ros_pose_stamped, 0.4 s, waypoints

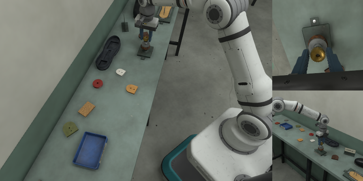R 699 1 102, 0 0 -100, 85 53 0, 36. Camera 105 509 736, 46 -33 -82, -60 -80 -1
pose: {position: {x: 0.6993, y: 0.0005, z: 0.1019}, orientation: {x: -0.484, y: -0.875, z: 0.002, w: 0.001}}
gripper: {position: 0.0357}

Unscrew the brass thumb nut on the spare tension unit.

pose: {position: {x: 0.6995, y: 0.0007, z: 0.1017}, orientation: {x: -0.825, y: -0.565, z: 0.001, w: 0.001}}
